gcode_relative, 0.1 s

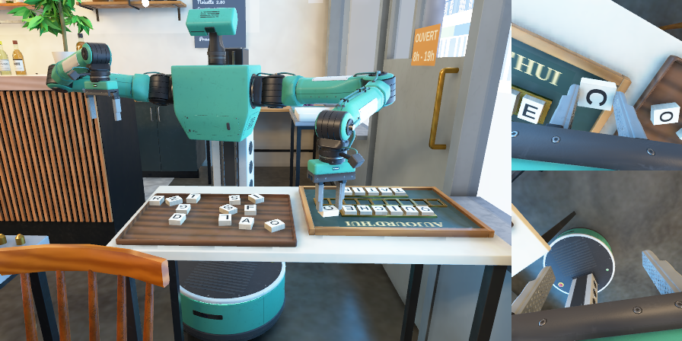R 387 -299 255, 0 0 -100, -18 -98 0, 110. L 579 499 77, 0 0 -100, 48 -88 0, 43. Base. Camera 1423 530 429, -92 -25 -30, -26 97 -1

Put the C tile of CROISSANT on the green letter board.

T2 G91 G1 X-15.1 Y19.8 Z0.8 A0.0 B-0.2 C4.8 S34.0
